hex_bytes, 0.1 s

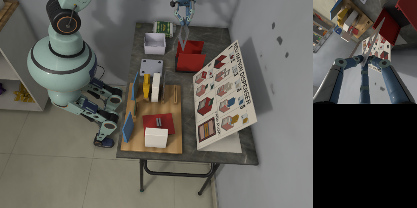R 163 634 902, 4 59 -80, 99 7 10, 0, tips 0 -12 146, 5 2 145, -6 3 145. Base. Camera 901, 4 82 57, 100 -4 0

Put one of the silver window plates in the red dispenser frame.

8168017D382B7E08A8FFF800800800800800800800800800800800800
